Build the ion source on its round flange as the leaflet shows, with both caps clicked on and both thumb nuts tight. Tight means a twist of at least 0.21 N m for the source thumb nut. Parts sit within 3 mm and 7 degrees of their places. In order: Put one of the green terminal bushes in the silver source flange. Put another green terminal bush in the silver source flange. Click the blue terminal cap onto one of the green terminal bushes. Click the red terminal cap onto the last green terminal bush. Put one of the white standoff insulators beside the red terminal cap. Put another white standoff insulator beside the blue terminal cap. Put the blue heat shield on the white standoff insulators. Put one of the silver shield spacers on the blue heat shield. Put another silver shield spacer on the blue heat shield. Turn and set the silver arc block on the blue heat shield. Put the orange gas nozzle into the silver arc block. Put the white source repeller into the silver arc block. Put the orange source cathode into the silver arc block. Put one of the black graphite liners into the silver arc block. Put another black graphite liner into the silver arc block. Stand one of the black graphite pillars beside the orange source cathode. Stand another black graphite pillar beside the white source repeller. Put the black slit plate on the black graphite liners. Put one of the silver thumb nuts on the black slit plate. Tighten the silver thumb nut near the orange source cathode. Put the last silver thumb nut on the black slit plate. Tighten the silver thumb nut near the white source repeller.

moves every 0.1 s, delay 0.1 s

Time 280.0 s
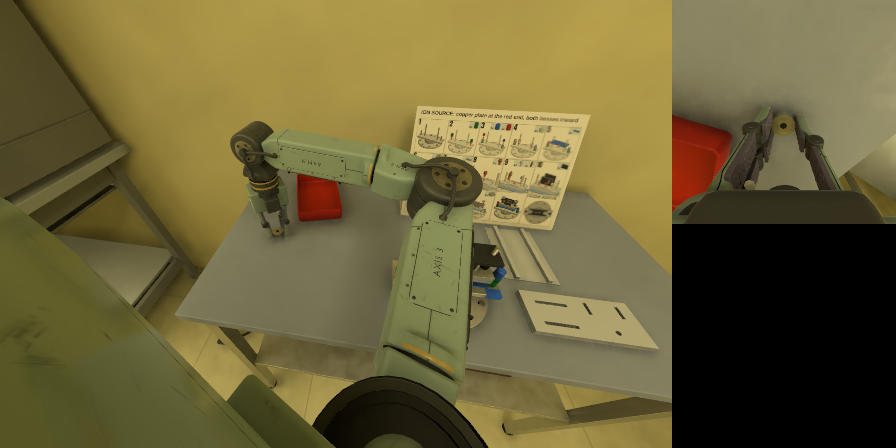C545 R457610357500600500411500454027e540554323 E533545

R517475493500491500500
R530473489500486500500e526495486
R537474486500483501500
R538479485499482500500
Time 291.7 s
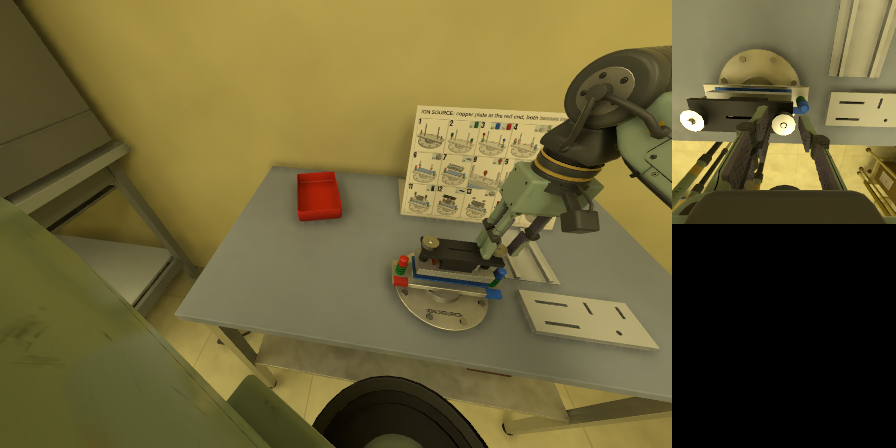C545 R570574313500600500599500487037e591544231 E533545

hold
hold
hold
hold
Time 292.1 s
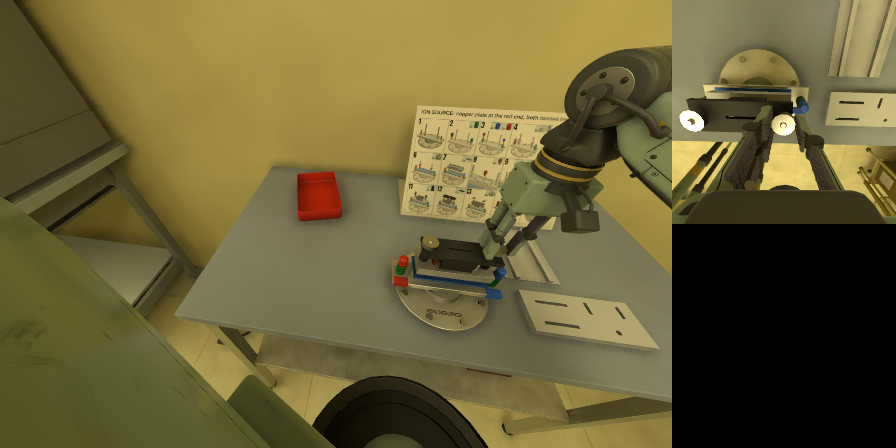C545 R570574313500600500599500487028e591544231 E533545

R500501500500502500500
R500501500500511500495e497492496
R500501500500523500500
R500501500500536500500
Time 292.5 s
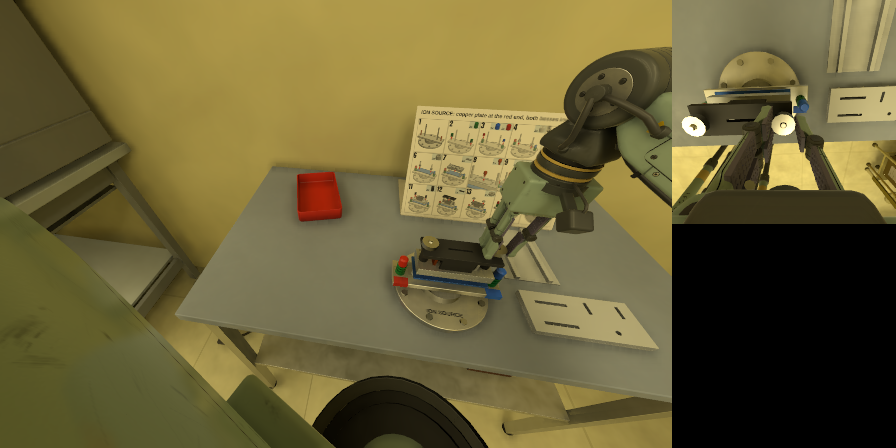C545 R570574313500600500597500476027e591543230 E533545

R500501500500547500500e488477490
R500501500500551500500
R500501500500552500500e493488495
R500501500500552500500e499499499
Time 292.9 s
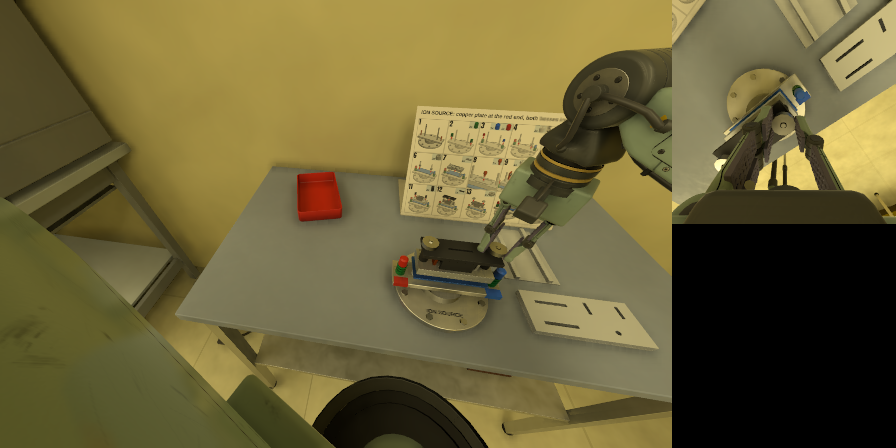C545 R570574313500600500559500419027e586534226 E533545

R500501500500552501500e500501500
R500501500500552500500e501501500
R499501500500551500500e501501501
R500501500500551500500e498497499
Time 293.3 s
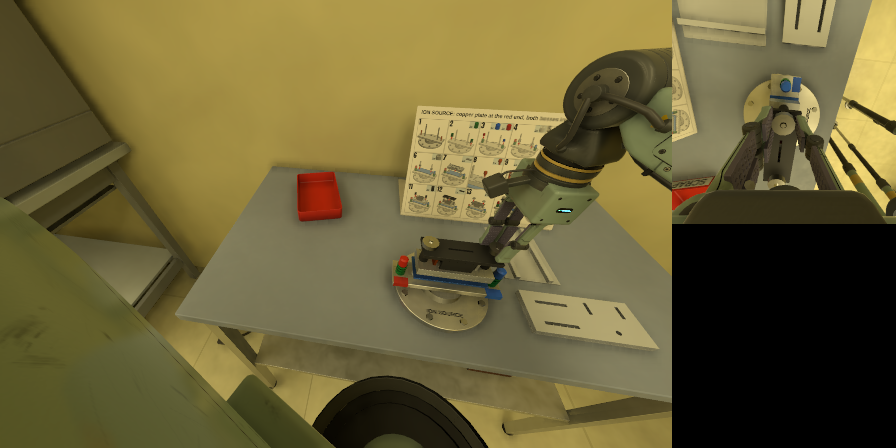C545 R570574313500600500484500401027e586533226 E533545

R500501500500551501500e499499500
R500501500500552501500e502504502
R500500500499552500500e500499501
R500500500499551500500e500499501
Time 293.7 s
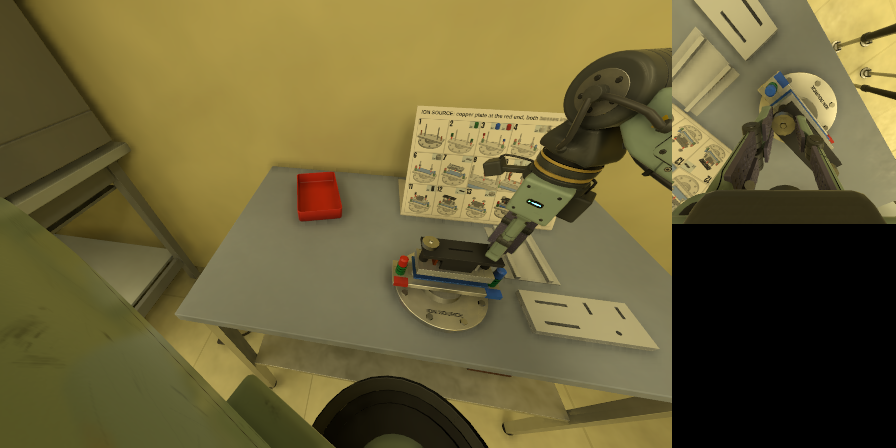C545 R570574313500600500420500440027e586533226 E533545

R500500500500551500500e502503501
R500500500500551500500e499499500
R500500501500552500500e499499500
R500500500500552500500e502503501
